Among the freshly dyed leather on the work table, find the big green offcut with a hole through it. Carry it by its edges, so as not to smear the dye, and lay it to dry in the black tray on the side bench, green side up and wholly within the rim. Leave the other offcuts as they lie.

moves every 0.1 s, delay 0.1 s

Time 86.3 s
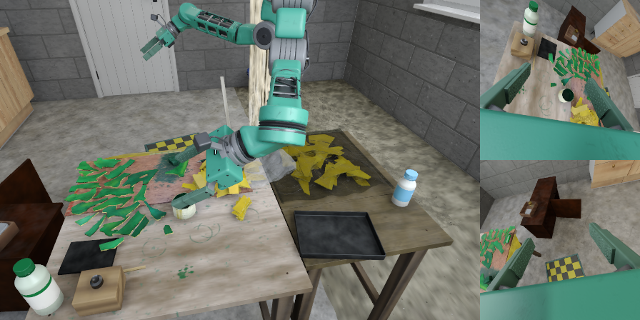C536 R391592573422556472467501594104e523565545 L459598367419558513495471595104e526561452

hold
B502498502
B506493506
B512486513
B519478520
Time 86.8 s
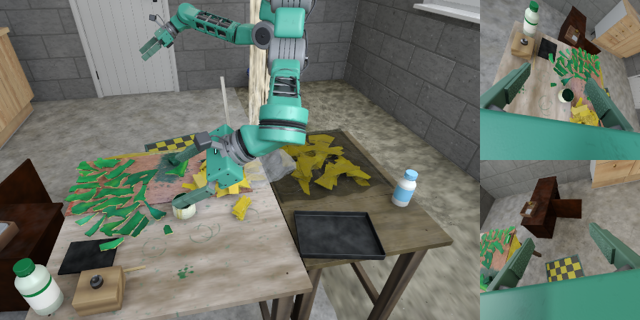C536 R389593573422556471466502594104e521565545 L459598368419558512494471595104e525561453

B525472526
B530466531
B535461536
B540456541
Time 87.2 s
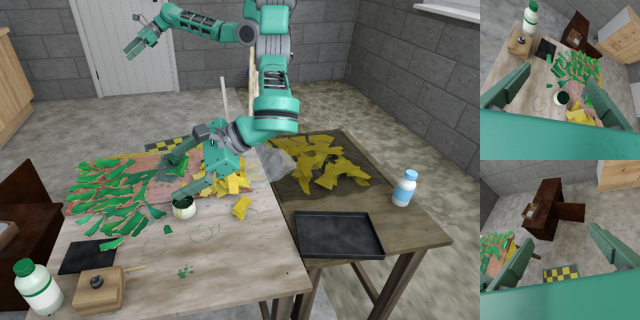C536 R370593573425556465459501591104e506565555 L457598374419558506486471595104e517561463

B543452544
B545450546
B547448548
B549448550
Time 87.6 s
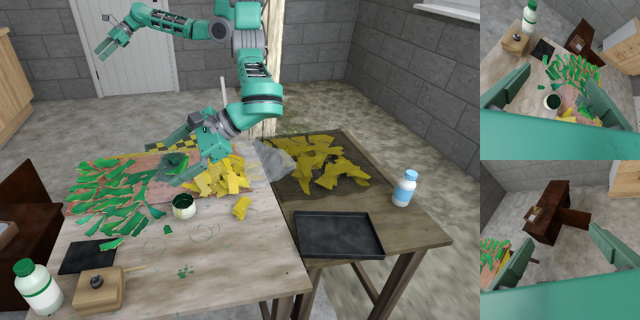C536 R339593570430556456447501585104e478565569 L451598384419558495474471592104e500561480

B548448549
B547449548
B544452545
B542454543
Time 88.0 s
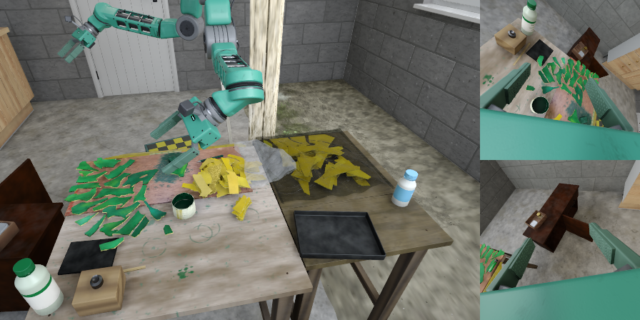C536 R306592561437556446436501577104e444565581 L444598394420558484461471587104e478561496

B538458539
B534463535
B528469529
B523474524
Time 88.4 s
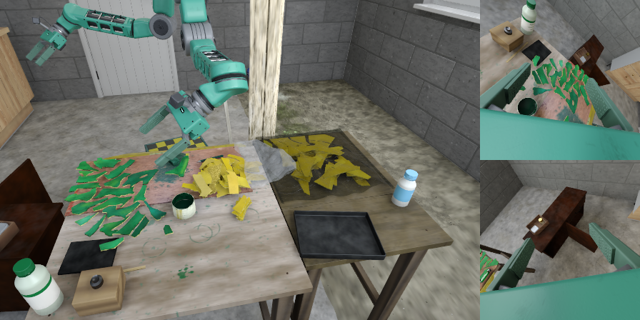C536 R282592552443556439427501569104e415565587 L437599401422558475451471582104e459561506

B516481517
B510488511
hold
hold
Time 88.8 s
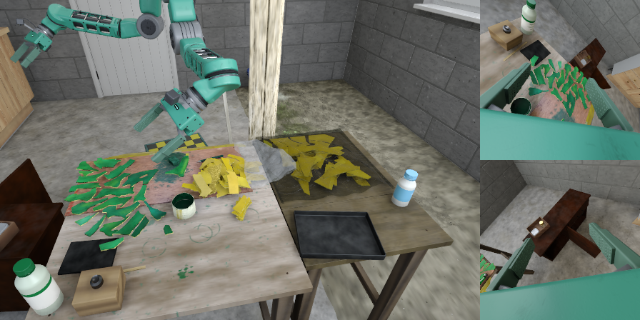C536 R272592547446556437424501565104e401565588 L434598403424558471448471580104e450561510

hold
hold
hold
hold
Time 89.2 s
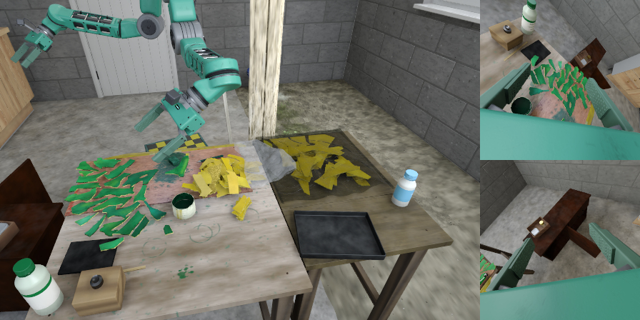C536 R272592547446556437424501566104e401565588 L434598403424558471448471580104e450561510

hold
L494504507499500498460
L488510515498501496460
L482517525498501495460
Re500499500 L479522530497501494500e493500538
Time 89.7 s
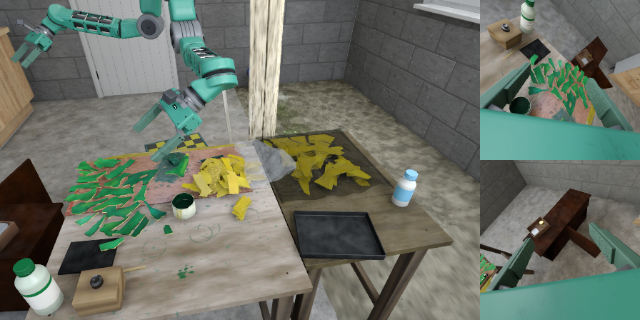C536 R272592547446556437424501566104e401565588 L432600406425559471447473581104e449560514

L476528534496502493500
L474533537496502493460
L475535536497502493465
L475539536497501493500
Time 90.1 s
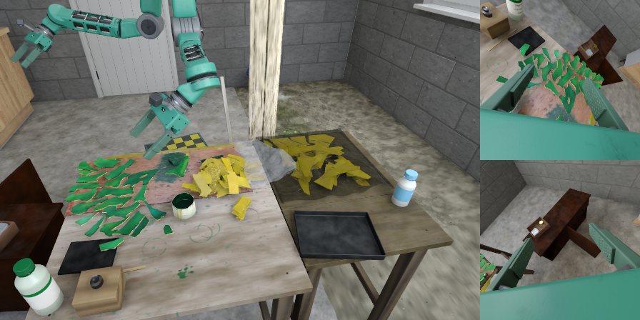C536 R272592547446556437424501566104e401565588 L423611419430565469447482583087e447558530

L477540533497501493500
L478543532497501494500
L479544528497501494500
L480546524497501494500
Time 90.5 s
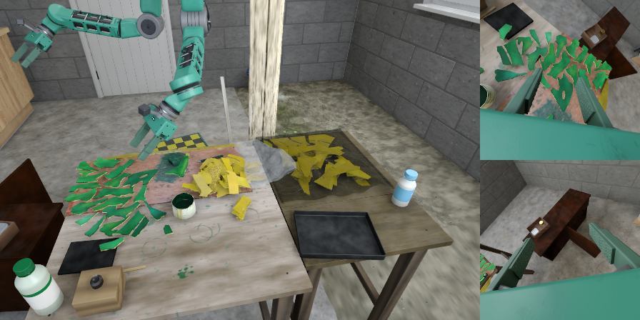C536 R272592547446556437424501566104e401565588 L413627433436570468447491584061e455554543

L483543519497501495500
L486538514497501497500
L490530509498500498500
L493524506499500498500
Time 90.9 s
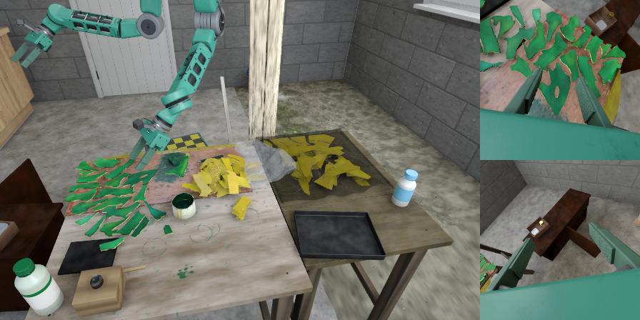C536 R272592547446556437424501565104e401565588 L406645441441573466448498586061e468555543

L495517503
L496512501500500499500
L498506500
L500502500
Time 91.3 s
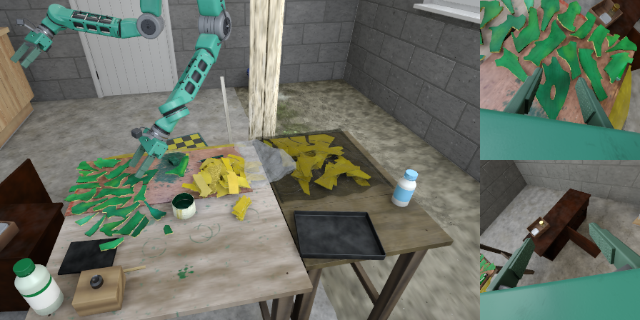C536 R272592547446556437424501565104e401565588 L404653443442574465448500586061e472557539

hold
hold
hold
L499503500
L499507500
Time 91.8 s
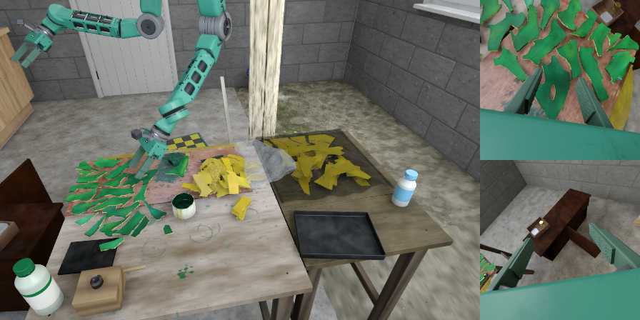C536 R272592547446556437424501565104e401565588 L404653443442574465448500585061e472557539

L499510500
Re500499500 L500510500e501507498
L500508499
L500506499
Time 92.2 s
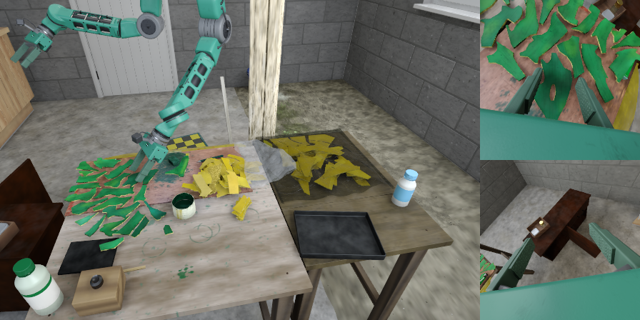C536 R272592547446556437424501566104e401565588 L403657443442574465448500585061e472559538

L500504500
L500504500
hold
hold
